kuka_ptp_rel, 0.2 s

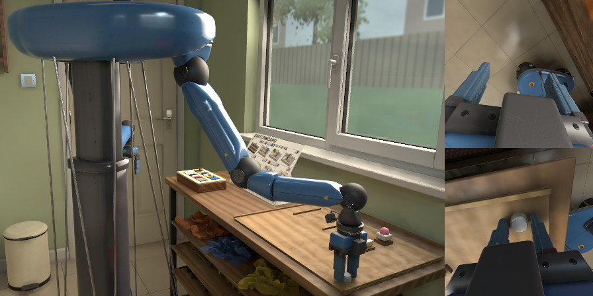R joints 101 29 65 0 -94 30, -19 -733 25, 0 0 -100, -76 65 0, 39. L joints 16 20 87 0 -108 -16, 535 350 76, 0 0 -100, 0 -100 0, 94. Torso joints 681. Base. Camera -1013 -724 548, 92 34 -18, 34 -94 2

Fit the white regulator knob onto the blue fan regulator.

R: PTP_REL {A1 -0.01, A2 -0.04, A3 0.07, A4 -0.01, A5 -0.03, A6 0.01}
R: GRIP(0.0)
